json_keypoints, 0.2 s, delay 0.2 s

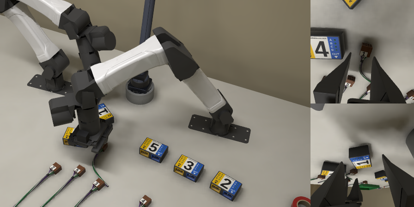R 103 -120 913, 31 35 -88, -76 64 -1, 75. L 268 -34 896, -2 0 -100, 3 100 0, 42. Camera 942 326 1775, -69 -20 -69, -31 95 4
{"right": {"points": [66.0, -162.2, 1018.5, 139.7, -150.4, 913.2, 67.1, -89.2, 912.1]}, "left": {"points": [270.0, -34.1, 1016.1, 268.9, -3.0, 896.1, 267.1, -65.0, 896.1]}}

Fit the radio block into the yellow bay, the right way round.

{"right": {"points": [83.1, -160.5, 994.6, 157.1, -146.1, 889.9, 83.8, -85.7, 889.5]}, "left": {"points": [277.4, -24.9, 990.7, 280.8, 5.7, 870.7, 275.2, -56.2, 870.8]}}
